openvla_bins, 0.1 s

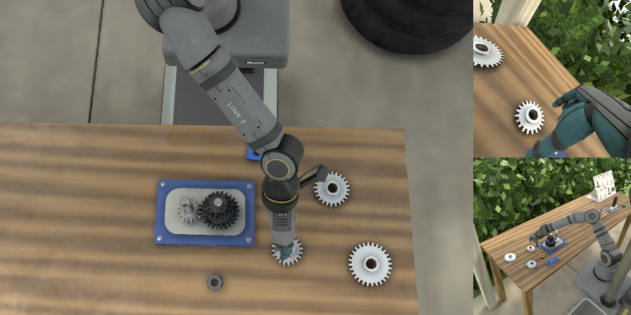R 92 155 968, 2 28 96, -2 96 -28, 52, tips 12 -5 105, 12 83 106, 5 36 62. Base. Camera 1035, 0 -28 -96

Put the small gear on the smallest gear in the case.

129 129 129 129 128 128 161 128 128 128 128 128 128 128 128 128 128 128 128
